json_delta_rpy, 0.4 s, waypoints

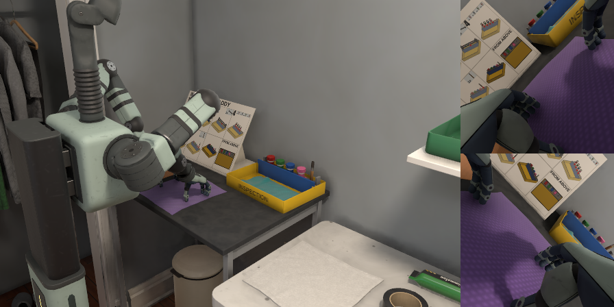R 426 57 18, 2 11 -99, 100 5 3, 66, tips 13 0 104, 18 79 106, 3 79 105, -10 79 102. L 421 219 17, 2 -11 -99, -100 -2 -2, 65, tips 12 0 104, 18 -78 105, 3 -78 105, -11 -79 102. Base. Camera -388 -1096 757, 60 70 -38, 76 -65 0

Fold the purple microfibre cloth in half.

{"right": {"position": {"x": 0.0, "y": 0.8, "z": -2.4}, "rotation": {"roll": 0.0, "pitch": -0.1, "yaw": 0.0}, "grip": 0.83, "thumb": {"thumb_x": 0.2, "thumb_y": -0.3, "thumb_z": 0.0}, "index": {"index_x": -0.1, "index_y": 0.2, "index_z": 0.0}, "middle": {"middle_x": 0.0, "middle_y": 0.2, "middle_z": 0.0}, "ring": {"ring_x": 0.0, "ring_y": -0.2, "ring_z": 0.0}}, "left": {"position": {"x": 0.0, "y": -0.4, "z": -3.4}, "rotation": {"roll": 0.0, "pitch": 0.0, "yaw": -0.1}, "thumb": {"thumb_x": 0.0, "thumb_y": 0.3, "thumb_z": 0.0}, "index": {"index_x": 0.0, "index_y": -0.2, "index_z": 0.0}, "middle": {"middle_x": 0.0, "middle_y": -0.2, "middle_z": 0.0}, "ring": {"ring_x": 0.0, "ring_y": -0.2, "ring_z": 0.0}}, "base": {"forward": 0.0, "left": -0.1, "turn_left": 0.0}}
